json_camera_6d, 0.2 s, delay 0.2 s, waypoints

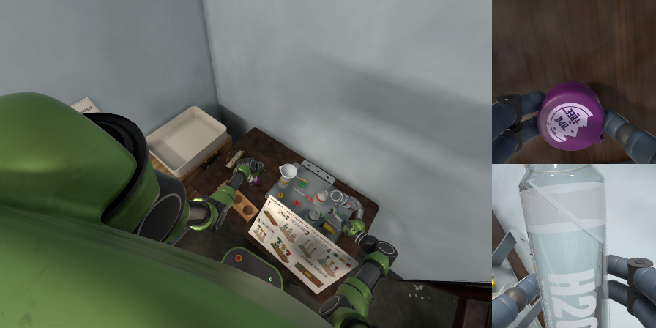R 457 174 840, -3 -86 50, 71 -37 -59, 49, tips 0 -34 145, 12 32 146, -12 32 146. L 62 92 1103, 0 52 85, 83 -48 29, 43, tips 0 29 144, 12 -31 146, -12 -31 146. Base. Camera 1043, 0 -52 -86
{"right": {"position": [0.457, 0.174, 0.840], "rotation": [-0.699, -0.341, -0.629, 0.715, -0.372, -0.592], "gripper": 0.049, "thumb": [0.000, -0.034, 0.145], "index": [0.012, 0.032, 0.146], "middle": [-0.012, 0.032, 0.146]}, "left": {"position": [0.062, 0.092, 1.103], "rotation": [-0.563, -0.706, 0.430, 0.826, -0.481, 0.293], "gripper": 0.043, "thumb": [0.000, 0.029, 0.144], "index": [0.012, -0.031, 0.146], "middle": [-0.012, -0.031, 0.146]}, "base": [0.000, 0.000, 0.000]}

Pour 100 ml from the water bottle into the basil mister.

{"right": {"position": [0.457, 0.175, 0.839], "rotation": [-0.696, -0.341, -0.632, 0.717, -0.368, -0.591], "gripper": 0.034, "thumb": [0.000, -0.006, 0.137], "index": [0.012, 0.011, 0.141], "middle": [-0.012, 0.009, 0.140]}, "left": {"position": [0.065, 0.091, 1.104], "rotation": [-0.563, -0.706, 0.430, 0.826, -0.481, 0.292], "gripper": 0.028, "thumb": [0.000, 0.004, 0.136], "index": [0.012, -0.007, 0.139], "middle": [-0.012, -0.008, 0.140]}, "base": [0.000, 0.000, 0.000]}
